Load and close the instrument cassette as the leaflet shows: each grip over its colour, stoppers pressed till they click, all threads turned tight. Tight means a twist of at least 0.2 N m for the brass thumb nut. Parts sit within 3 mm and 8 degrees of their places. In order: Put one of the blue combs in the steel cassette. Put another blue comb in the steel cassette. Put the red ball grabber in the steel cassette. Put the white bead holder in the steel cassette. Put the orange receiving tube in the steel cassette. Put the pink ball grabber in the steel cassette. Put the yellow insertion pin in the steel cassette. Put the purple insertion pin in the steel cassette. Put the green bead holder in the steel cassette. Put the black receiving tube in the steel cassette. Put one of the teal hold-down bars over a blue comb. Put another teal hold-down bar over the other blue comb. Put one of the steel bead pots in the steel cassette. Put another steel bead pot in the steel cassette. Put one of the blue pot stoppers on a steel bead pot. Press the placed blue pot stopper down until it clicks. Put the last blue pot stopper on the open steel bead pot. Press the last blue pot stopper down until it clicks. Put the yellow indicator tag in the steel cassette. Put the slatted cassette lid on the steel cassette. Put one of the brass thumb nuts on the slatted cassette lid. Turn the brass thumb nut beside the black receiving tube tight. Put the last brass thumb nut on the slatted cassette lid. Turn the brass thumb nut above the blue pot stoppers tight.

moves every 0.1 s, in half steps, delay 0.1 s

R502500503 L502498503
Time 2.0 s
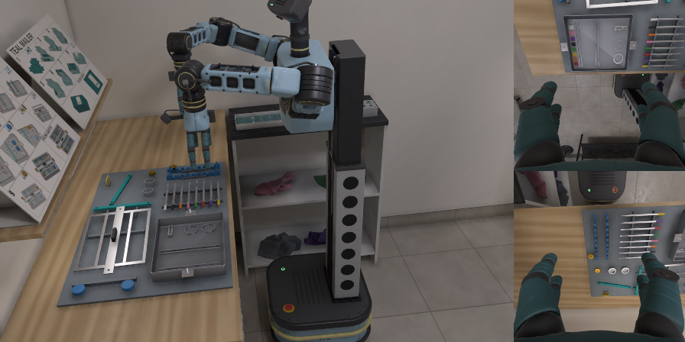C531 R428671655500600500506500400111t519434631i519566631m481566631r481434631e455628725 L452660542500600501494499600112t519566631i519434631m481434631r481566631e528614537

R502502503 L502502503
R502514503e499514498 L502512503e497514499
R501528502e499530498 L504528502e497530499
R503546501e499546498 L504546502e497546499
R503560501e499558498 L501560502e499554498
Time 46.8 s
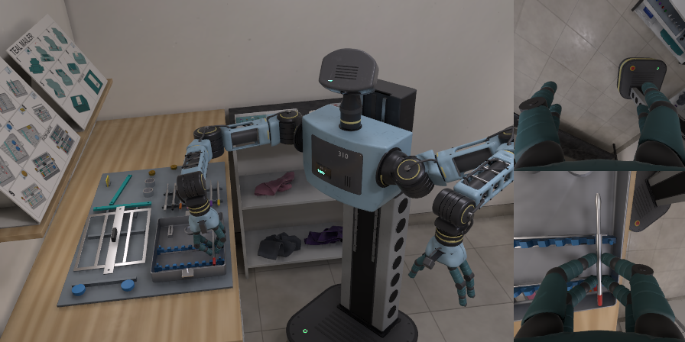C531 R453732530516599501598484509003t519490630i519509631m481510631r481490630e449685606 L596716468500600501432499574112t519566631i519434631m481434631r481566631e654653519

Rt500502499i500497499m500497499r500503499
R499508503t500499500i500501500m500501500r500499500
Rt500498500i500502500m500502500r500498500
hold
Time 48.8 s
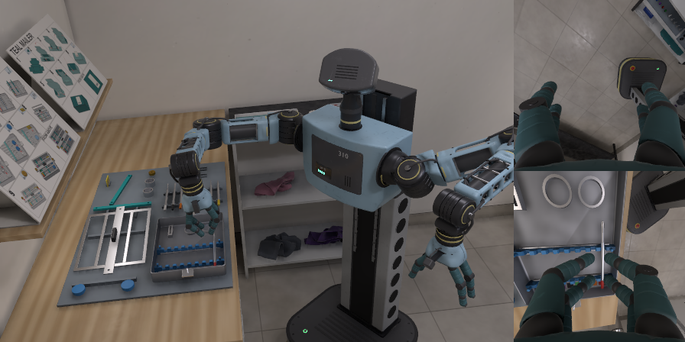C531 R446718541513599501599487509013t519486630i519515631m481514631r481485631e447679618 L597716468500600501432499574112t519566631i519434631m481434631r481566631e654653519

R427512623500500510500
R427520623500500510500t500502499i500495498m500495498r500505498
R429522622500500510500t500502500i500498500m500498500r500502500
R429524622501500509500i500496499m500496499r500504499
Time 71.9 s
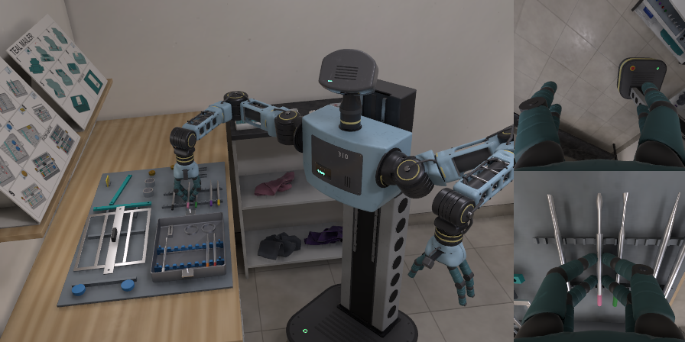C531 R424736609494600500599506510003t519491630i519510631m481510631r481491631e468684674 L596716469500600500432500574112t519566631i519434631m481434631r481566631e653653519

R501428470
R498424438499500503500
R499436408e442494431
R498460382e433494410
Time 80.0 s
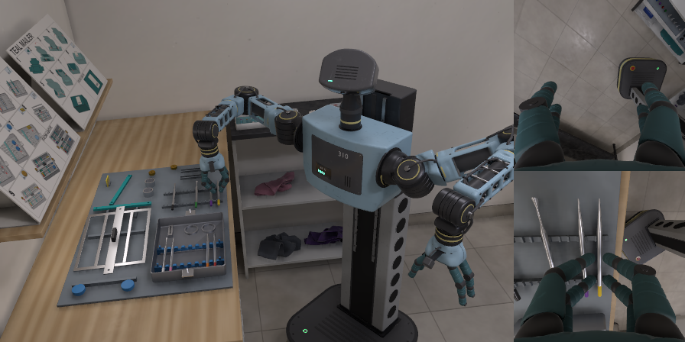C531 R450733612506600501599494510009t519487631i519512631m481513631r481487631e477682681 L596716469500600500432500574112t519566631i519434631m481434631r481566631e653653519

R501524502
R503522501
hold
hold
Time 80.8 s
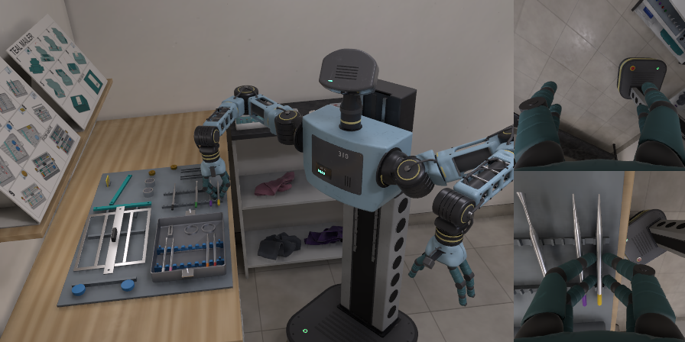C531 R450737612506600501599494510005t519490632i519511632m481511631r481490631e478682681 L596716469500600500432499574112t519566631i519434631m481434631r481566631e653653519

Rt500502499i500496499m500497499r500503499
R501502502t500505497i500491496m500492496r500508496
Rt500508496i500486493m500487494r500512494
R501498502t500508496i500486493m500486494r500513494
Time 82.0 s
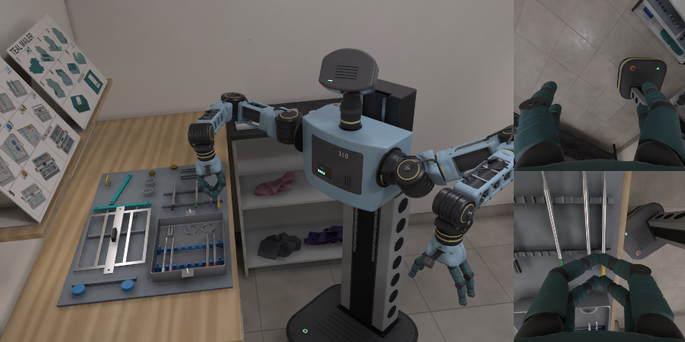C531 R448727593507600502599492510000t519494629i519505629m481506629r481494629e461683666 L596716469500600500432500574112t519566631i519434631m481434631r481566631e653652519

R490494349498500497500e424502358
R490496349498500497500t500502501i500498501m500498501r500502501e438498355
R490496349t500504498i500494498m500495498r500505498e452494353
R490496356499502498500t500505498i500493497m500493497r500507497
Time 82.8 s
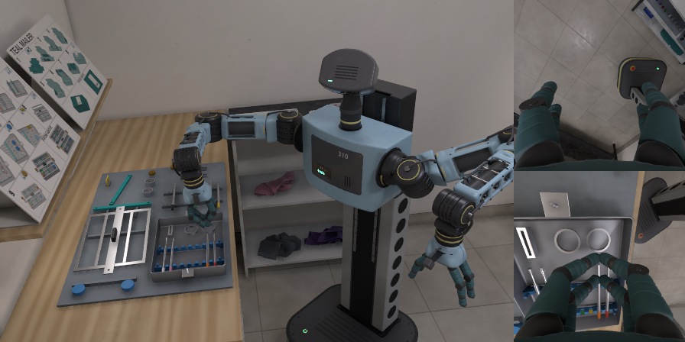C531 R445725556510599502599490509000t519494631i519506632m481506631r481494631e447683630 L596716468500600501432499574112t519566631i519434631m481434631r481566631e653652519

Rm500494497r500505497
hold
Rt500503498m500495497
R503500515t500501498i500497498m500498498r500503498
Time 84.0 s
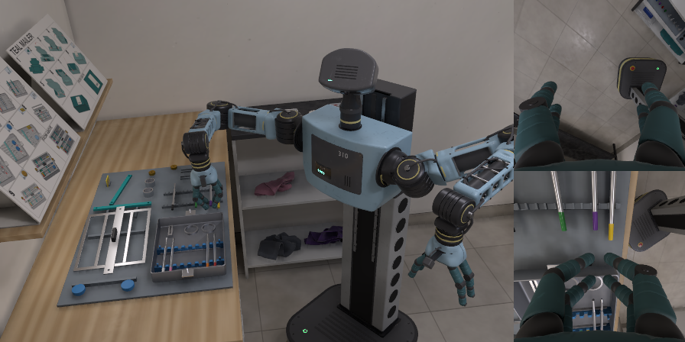C531 R447726583508600500599492509011t519486631i519514631m481513631r481487631e454683655 L596716469500600501432499574112t519566631i519434631m481434631r481566631e653652519

R516516645
R512520619
R510524585501500502500
R505520550
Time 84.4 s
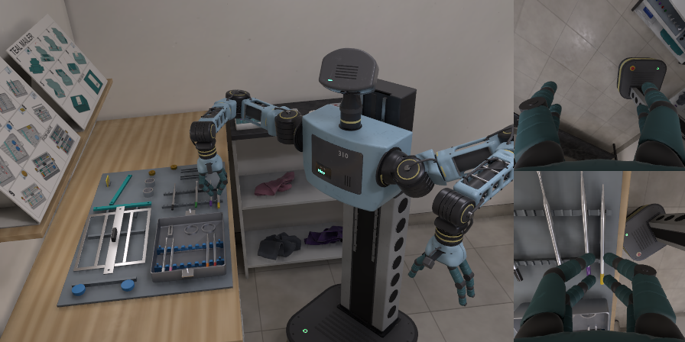C531 R449729606506600500599494510010t519487631i519513631m481513631r481487631e472682677 L596716469500600501432499574112t519566631i519434631m481434631r481566631e653652519

hold
hold
hold
hold
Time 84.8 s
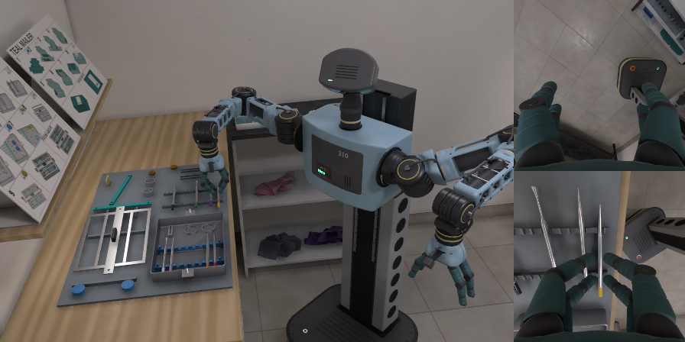C531 R449731609506600500599494510010t519487631i519513631m481513631r481487631e475682679 L596716468500600500432499574112t519566631i519434631m481434631r481566631e653652519

R503508501
R503516501
R506522501
R504524502
R503524501500502500500
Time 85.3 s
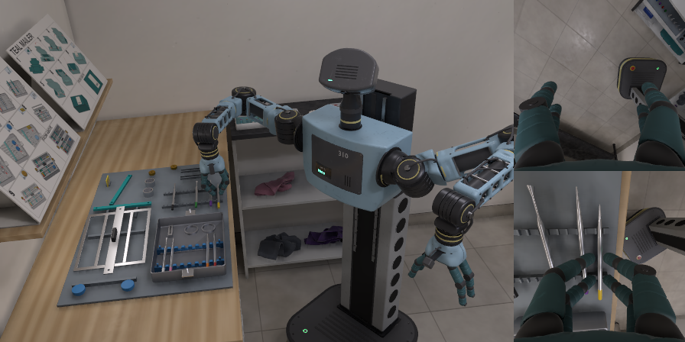C531 R450733609506600501599494510010t519487631i519513631m481513631r481487631e475682680 L596716469500600500432500574112t519566631i519434631m481434631r481566631e653652519

R503522501
hold
R503508501500500500500
hold
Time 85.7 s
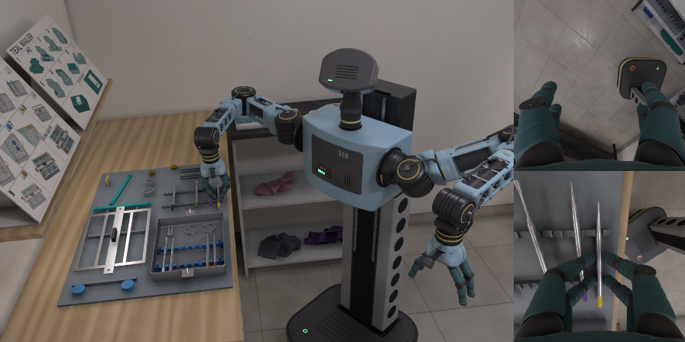C531 R450736609506600501599494509009t519487631i519513631m481513631r481488631e475682680 L596716469500600500432500574112t519566631i519434631m481434631r481566631e653652519

Rt500504500i500494500m500495500r500504500
hold
Rt500505500i500494500m500495500r500504500
R500500500t500502499i500496498m500496498r500503499
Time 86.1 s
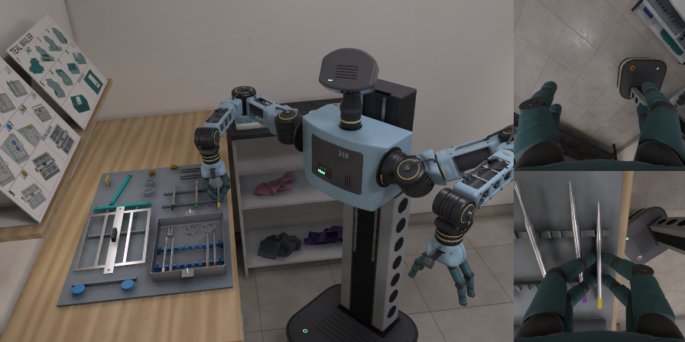C531 R450737609506600501599494509005t519489631i519511632m481511632r481489631e476682680 L596716469500600500432500574112t519566631i519434631m481434631r481566631e653652519

Rt500504497i500491495m500491495r500508496
Rt500508496i500486493m500487494r500513494
R500498500t500507497i500489495m500489495r500510495
R500486500t500505498i500492496m500492497r500507497
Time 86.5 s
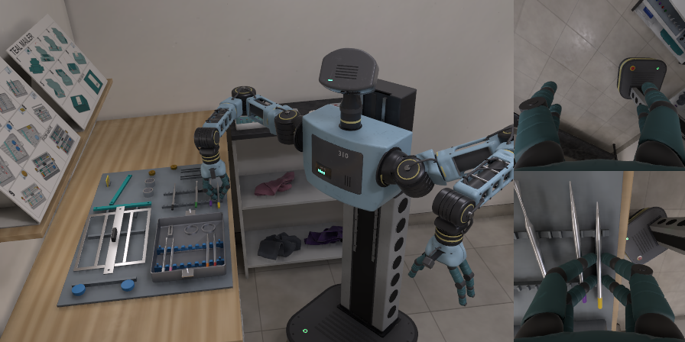C531 R450737609506600501599494509003t519490630i519509631m481510631r481490631e475682680 L596716469500600500432500574112t519566631i519434631m481434631r481566631e653652519

R499470496
R498448477
R496436452499500498500
R492440415
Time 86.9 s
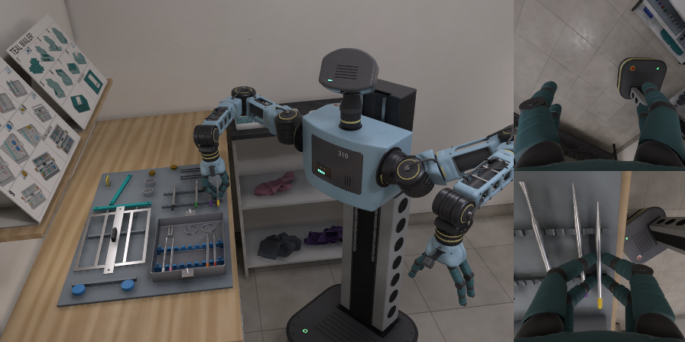C531 R450732607506600501599494509003t519490630i519510631m481510631r481490630e473682677 L596716469500600500432500574112t519566631i519434631m481434631r481566631e653652519

R489456386501500497500t500506498i500490496m500491496r500509496
R487476365501500497500t500507497i500489495m500489495r500510495e400506380 Le500500500
R488490357501500497500i500488495m500488495r500511495
R489500354501500497500
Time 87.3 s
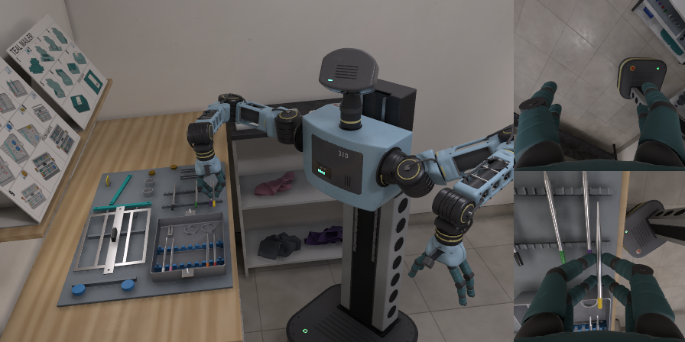C531 R448725590508600501599492509003t519490630i519509631m481510631r481490630e457683660 L596716468500600500432500574112t519566631i519434631m481434631r481566631e653652519

R489502354499500498500t500507497
R489506354498500497500
R489506354
R489506354498500497500
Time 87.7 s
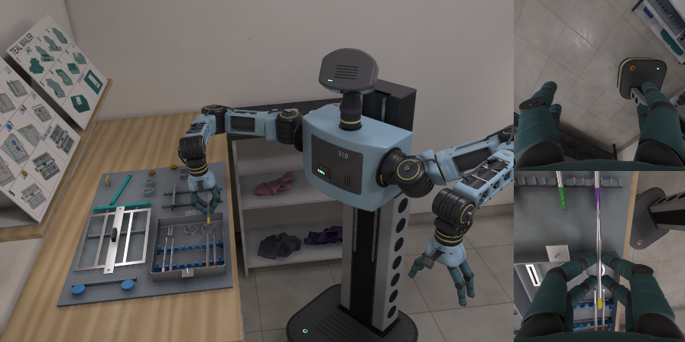C531 R446725567510599502599490509003t519490630i519509631m481510631r481490630e448684638 L596716468500600500432500574112t519566631i519434631m481434631r481566631e653652519

R487508355e490496356 Le498500497
R487510358499500498500
R488512367
R490514395
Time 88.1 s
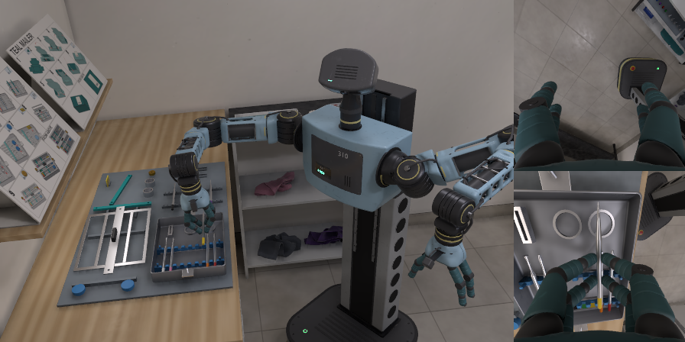C531 R444726546512599502599488509003t519490630i519509631m481510631r481490630e447684620 L596716468500600500432500574112t519566631i519434631m481434631r481566631e653652519

R493514427
R494512460
R496506483
Rt500506498i500489496m500490496r500509497
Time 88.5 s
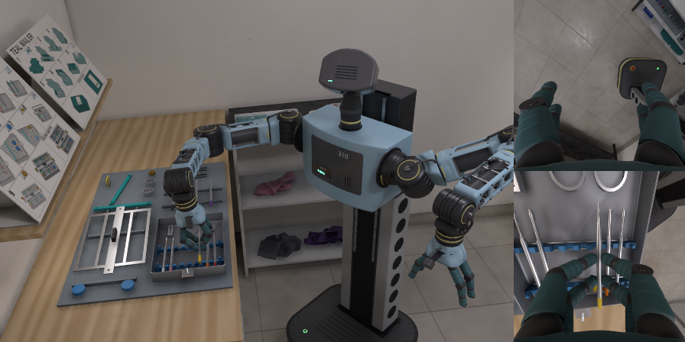C531 R443728532512599502599488509003t519490630i519509631m481510631r481490630e449684606 L596716468500600500432499574112t519566631i519434631m481434631r481566631e654652519

Rt500504498i500491496m500492496r500507497
Rm500492497
hold
Ri500492497m500493497
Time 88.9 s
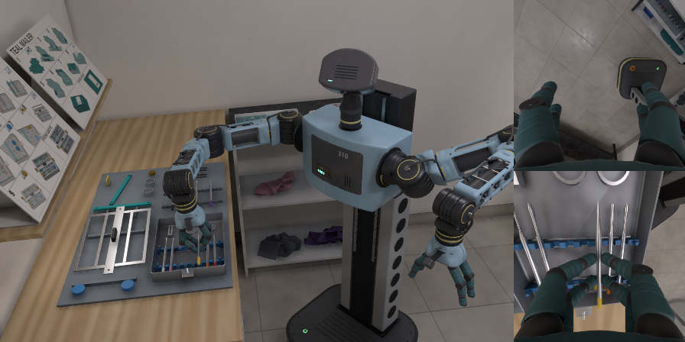C531 R443729531512599501599488509003t519490630i519509631m481510631r481490631e449684605 L596716468500600501432499574112t519566631i519434631m481434631r481566631e654652519

hold
R501498504499500498500
hold
hold
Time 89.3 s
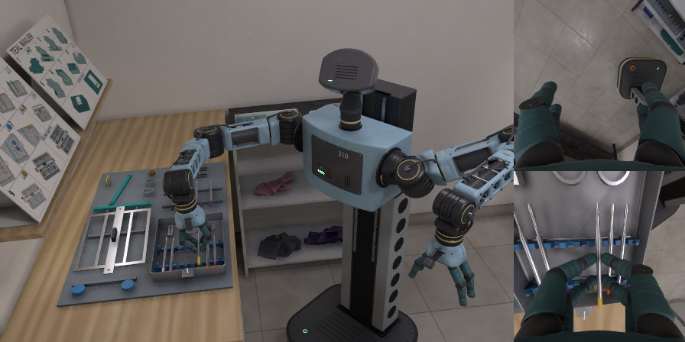C531 R443729531512599501599488509003t519490630i519509631m481510631r481490630e449684605 L596716468500600501432499574112t519566631i519434631m481434631r481566631e653652519

hold
R501508504
R501516504
R501524504
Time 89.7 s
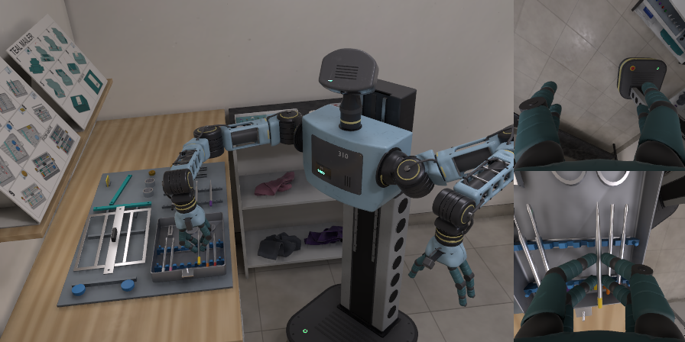C531 R443730531512599501599488509003t519490630i519509631m481510631r481490630e449684606 L596716468500600501432499574112t519566631i519434631m481434631r481566631e653652519

R501526504
R501526502
R501522502t500504499i500494498m500494498r500506498
R501514502t500501499i500498499m500498499r500502499
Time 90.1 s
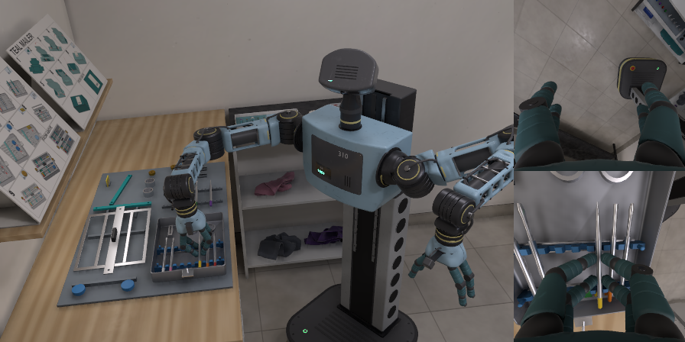C531 R443734531512599501599488509003t519490630i519509631m481510631r481490630e449686606 L596716468500600501432499574112t519566631i519434631m481434631r481566631e653652519

Rt500499500i500501500m500501500r500499500
Rt500498500i500502500m500502500r500498500
hold
hold
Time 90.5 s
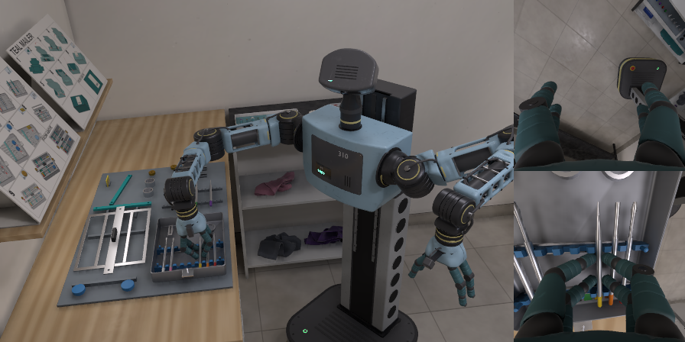C531 R443735531512599501599488509007t519488630i519511631m481511631r481488631e449687606 L596716468500600501432499574112t519566631i519434631m481434631r481566631e653652519

Ri500502500m500502500
hold
hold
R499486503
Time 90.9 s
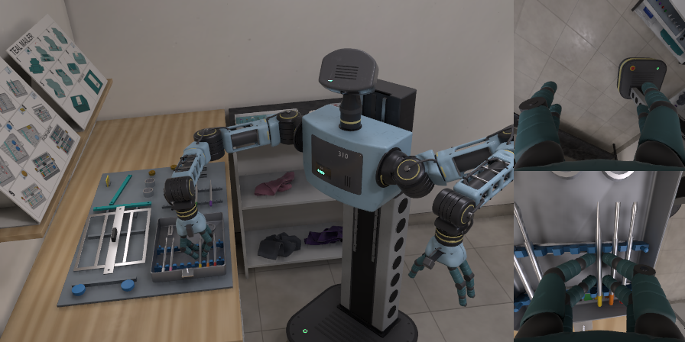C531 R443735531512599501599488509008t519487630i519512631m481512631r481488631e449687606 L596716468500600501432499574112t519566631i519434631m481434631r481566631e653652519

R499472503i500502500
R500448510
R500430522501500502500r500499500e497468514
R500426553501500504500e490466546
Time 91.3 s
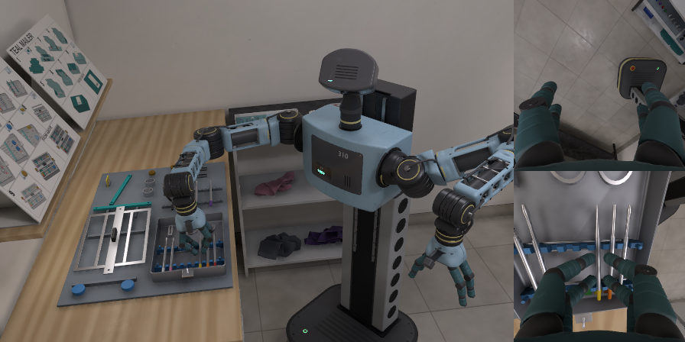C531 R442729532512599501599488509010t519487630i519514631m481513631r481488631e449684607 L596716468500600501432499574112t519566631i519434631m481434631r481566631e653652519

R502434587499500506500t500498500i500501500m500502500r500497500
R502458618500500507500t500498501
R503482634500500507500
R504502643500500507500
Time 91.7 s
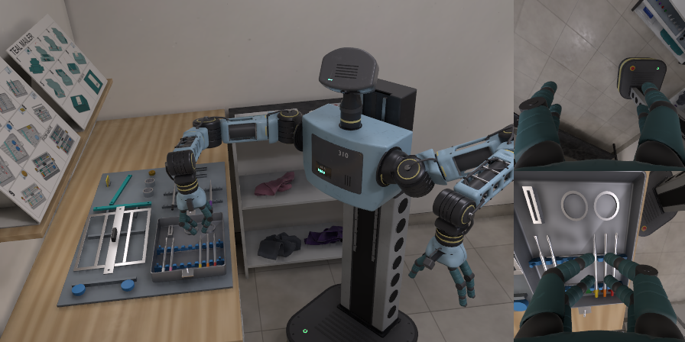C531 R443721545509600500599491509012t519486631i519515631m481515631r481485631e447681617 L597716468500600501432499574112t519566631i519434631m481434631r481566631e653652519

R504512643500500507500i500499500
R506518645501500509500t500504498i500494498m500494498r500505498
R504520643501500509500t500502500i500498500m500498500r500502500
R504520643501500509500t500503499i500496499m500496499r500504499
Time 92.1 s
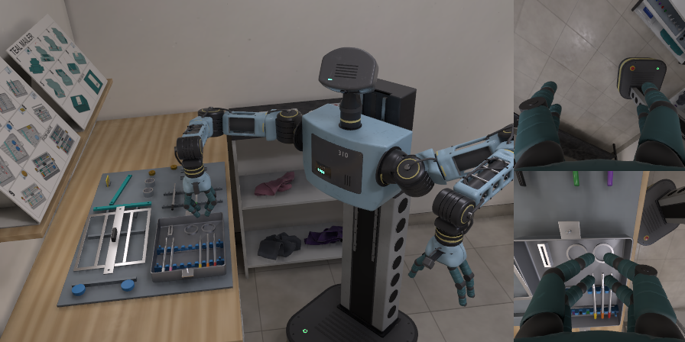C531 R443723570503600500600497509007t519488630i519512630m481512630r481487630e450683645 L596716468500600501432499574112t519566631i519434631m481434631r481566631e653652519

R504520643500500507500t500505498i500493497m500493497r500507497
R507522644500500507500t500499501i500502501m500501501r500499501
R506522642502500506500t500498501
R507524639503498508500i500505502e598498617
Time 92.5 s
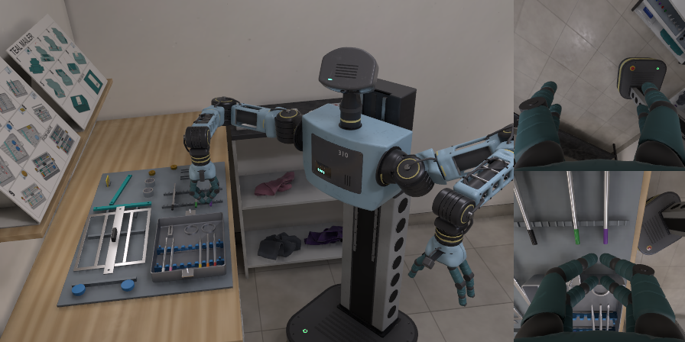C531 R443726592498600499600502509006t519488631i519511630m481511630r481489630e461682666 L596716468500600501432499574112t519566631i519434631m481434631r481566631e653652519

R506524627503498508500r500498501e601500600
R505524601502500506500e587504576
R505520570501500504500
R503514539
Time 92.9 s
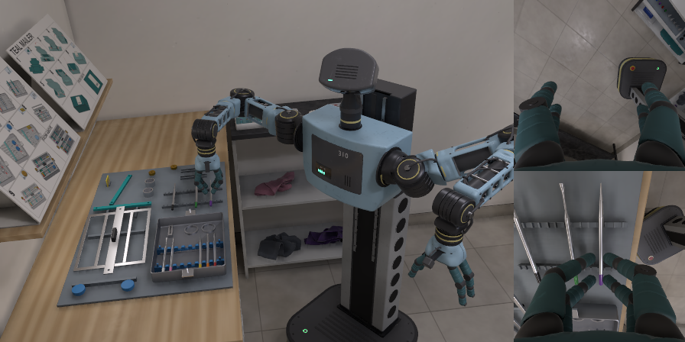C531 R444730609494600499599506509009t519487631i519513631m481513631r481487631e476682680 L596716469500600500432499574112t519566631i519434631m481434631r481566631e653652519

R501508519
hold
hold
hold
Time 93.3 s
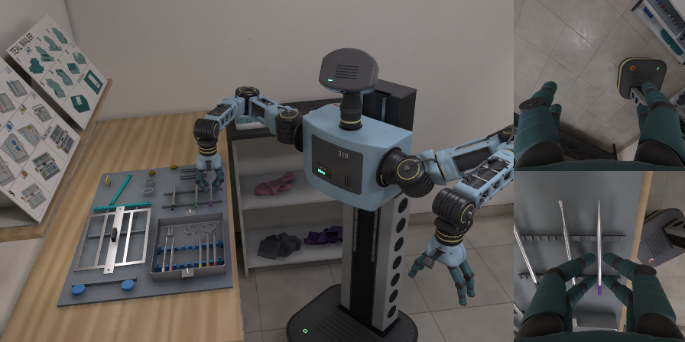C531 R444731612494600500599506510009t519487631i519513631m481513631r481487631e478682682 L596716469500600500432500574112t519566631i519434631m481434631r481566631e653652519

hold
hold
R502500499
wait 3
R502506499
R502514499
R500522500500502500500
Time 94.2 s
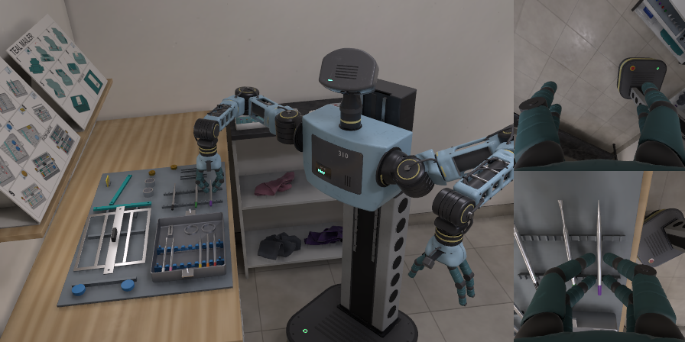C531 R444731611494600500599506510009t519487631i519513631m481513631r481487631e478682681 L596716469500600500432500574112t519566631i519434631m481434631r481566631e653652519

R500526500
R498524501
R500522500
R500514500
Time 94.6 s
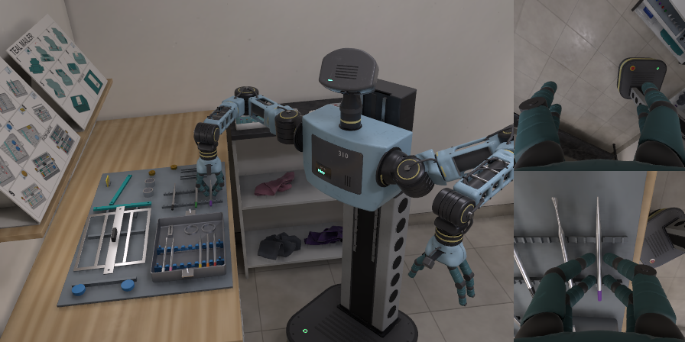C531 R444735611494600500599506509009t519487631i519513631m481513631r481487631e478682681 L596716469500600500432500574112t519566631i519434631m481434631r481566631e653652519

hold
hold
Rt500505500i500495500m500495500r500504500
hold
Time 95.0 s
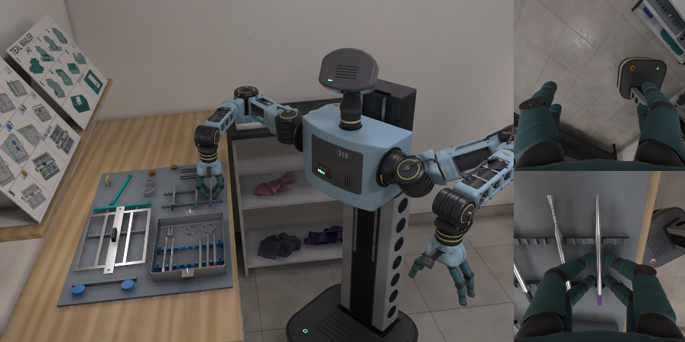C531 R444737611494600500599506509009t519487631i519513631m481513631r481487631e478682681 L596716469500600500432500574112t519566631i519434631m481434631r481566631e653652519

Rt500505500i500495500m500495500r500505500
Rt500501499i500498499m500497499r500501499
Rt500504498i500493497m500493497r500506498
Rt500508496i500488494m500488494r500511495
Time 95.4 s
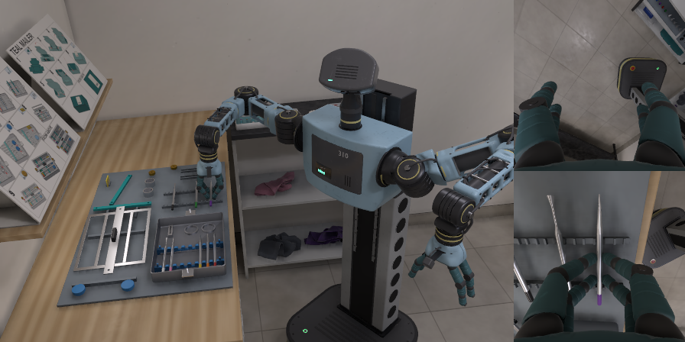C531 R444737611494600500599506509004t519490631i519511631m481510632r481489631e478682681 L596716469500600500432499574112t519566631i519434631m481434631r481566631e653652519

Rt500509496i500486494m500486493r500513494
R500486500i500487494
R499468498
R498436487
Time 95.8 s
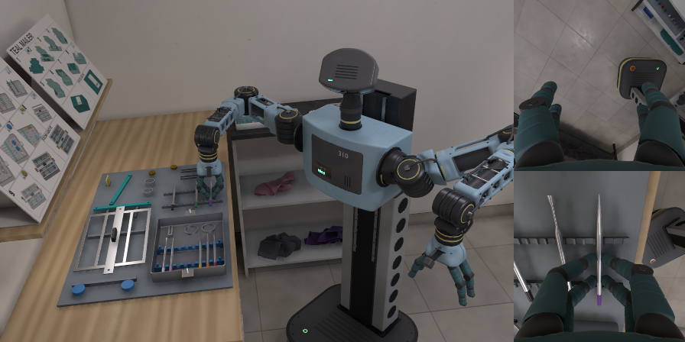C531 R444735611494600500599506509002t519491631i519510631m481509631r481490631e478682681 L596716469500600500432500574112t519566631i519434631m481434631r481566631e653652519

R495412472
R489410439
R482424408499500503500
R478452381
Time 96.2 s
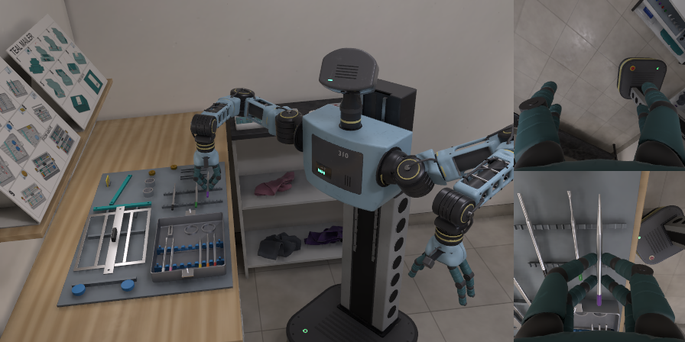C531 R442722604494600500599506509002t519491631i519510631m481509631r481490631e469682675 L596716469500600500432500574112t519566631i519434631m481434631r481566631e653652519

R477478365
R477498358499500503500
R477510358498500504500e428500372
R477516358e441498373
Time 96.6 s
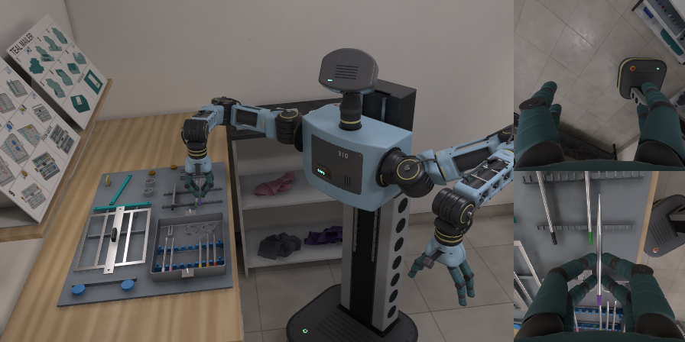C531 R438720582493600500599507509002t519491631i519510631m481509631r481490631e454683655 L596716468500600500432500574112t519566631i519434631m481434631r481566631e653652519

R475518359498500504500
R474518357499498506500
R474518357
R474518357497500507500
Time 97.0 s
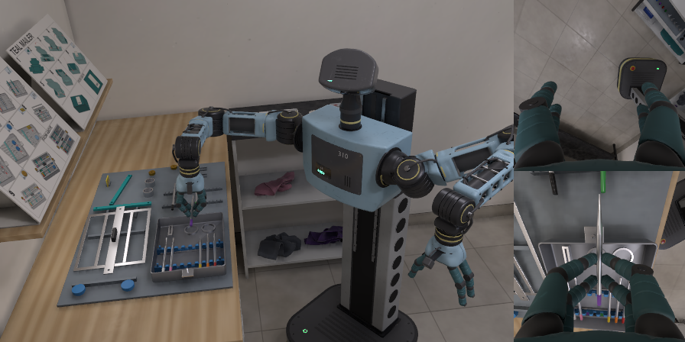C531 R433723559491600500599509509002t519491631i519510631m481509631r481490631e447682634 L596716468500600500432500574112t519566631i519434631m481434631r481566631e653652519

R475520359
R476522363496500505500
R478524374
R483524398
